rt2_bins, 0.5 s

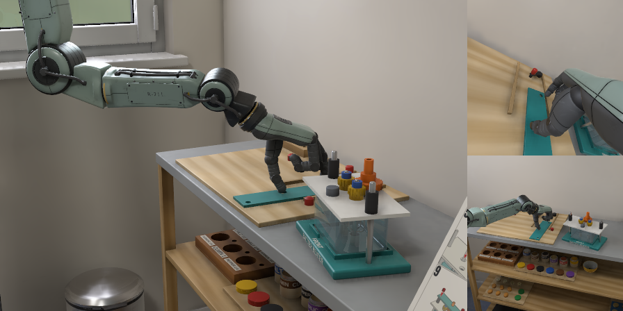R 564 -223 42, 20 -7 -98, 93 -30 21, 45, tips 20 12 148, 20 101 150, 8 53 90, -13 48 80. Camera 3 -1412 477, 31 91 -28, 94 -33 -1

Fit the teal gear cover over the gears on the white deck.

0 76 131 128 128 128 128 148 128 126 129 128 128 128 128 128 128 128 128 128
